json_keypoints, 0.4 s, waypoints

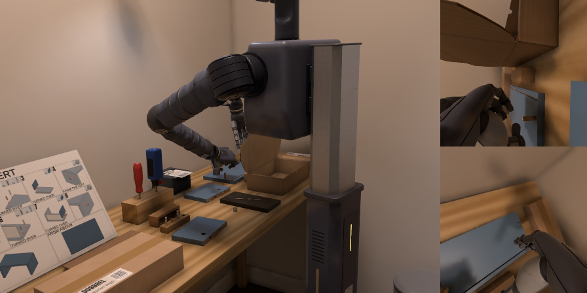R 550 -323 143, -41 31 -86, 50 -71 -49, 96, tips 15 -12 123, 21 106 124, 4 106 125, -13 107 122, -28 104 102. L 509 -192 57, 57 -41 -71, 45 88 -15, 13, tips 18 -27 107, 17 -66 108, 6 -43 74, -10 -40 66, -21 -40 60. Base. Camera -713 1053 569, 69 -69 -23, -71 -70 -4
{"right": {"points": [599.0, -359.8, 246.3, 521.1, -281.7, 171.4, 579.6, -364.2, 114.5], "thumb": [15.0, -12.0, 123.1], "index": [21.1, 105.7, 124.2], "middle": [4.0, 106.3, 125.3], "ring": [-12.5, 106.7, 121.6], "little": [-28.1, 104.4, 102.2]}, "left": {"points": [441.1, -142.4, 142.4, 516.4, -177.5, 54.3, 501.7, -206.3, 59.3], "thumb": [17.8, -27.2, 106.5], "index": [17.2, -66.4, 108.2], "middle": [6.4, -43.3, 73.9], "ring": [-10.2, -40.0, 66.1], "little": [-21.3, -39.5, 59.7]}, "base": [0.0, 0.0, 0.000]}

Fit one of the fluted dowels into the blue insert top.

{"right": {"points": [599.2, -359.7, 246.3, 521.3, -281.7, 171.4, 579.8, -364.2, 114.5], "thumb": [14.9, -12.0, 123.1]}, "left": {"points": [462.5, -146.8, 165.4, 511.2, -172.7, 57.5, 505.8, -204.1, 67.8], "thumb": [17.8, -27.1, 106.5], "index": [16.9, -66.2, 108.1], "middle": [6.4, -43.3, 74.1], "ring": [-10.3, -40.7, 65.2], "little": [-21.8, -39.3, 59.0]}, "base": [-0.4, 0.0, -0.001]}
